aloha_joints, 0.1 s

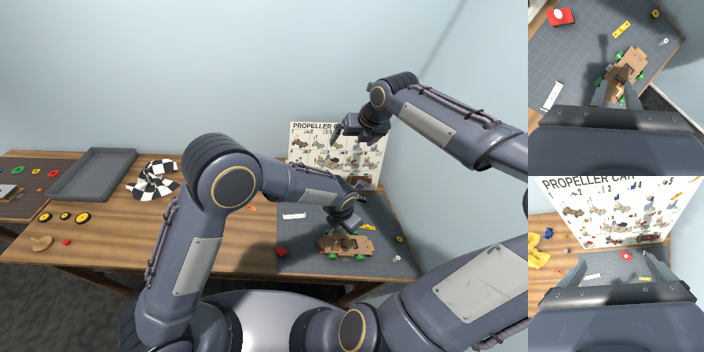R joints 23 23 42 80 -43 67 21, 568 -256 332, 40 0 -91, 0 -100 0, 110. L joints -51 54 3 89 -12 33 7, 368 -244 144, 11 -37 -92, -82 -57 13, 30. Torso joints 498. Base. Camera 51 2 728, 67 3 -75, 5 -100 0
[-0.885, 0.936, 0.053, 1.547, -0.214, 0.572, 0.128, 0.28, 0.409, 0.401, 0.728, 1.398, -0.746, 1.163, 0.372, 1.00, 0.498, 0.000, 0.000, 0.000]

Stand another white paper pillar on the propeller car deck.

[-0.977, 0.995, -0.019, 1.434, -0.046, 0.623, 0.474, 0.28, 0.409, 0.401, 0.728, 1.397, -0.746, 1.163, 0.372, 1.00, 0.498, 0.000, 0.000, 0.000]
